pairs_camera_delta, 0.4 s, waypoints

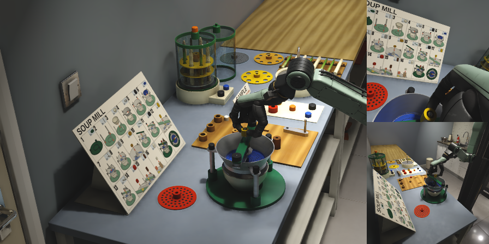R 181 36 1686, -17 91 37, -64 -38 66, 8, tips 23 37 128, 24 72 131, 8 54 76, -13 51 67. Base. Camera 1059, -6 -87 -49

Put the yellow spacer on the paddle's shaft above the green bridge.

position x=+2 y=+19 z=+10 rotation rx=+0.2 ry=-0.1 rz=+0.0 grip=-8 thumb thumb_x=+0 thumb_y=+2 thumb_z=-1 index index_x=+1 index_y=-5 index_z=-2 middle middle_x=+0 middle_y=-1 middle_z=+1 ring ring_x=+0 ring_y=-1 ring_z=+1 | base forward=+0 left=+0 turn_left=+0.0
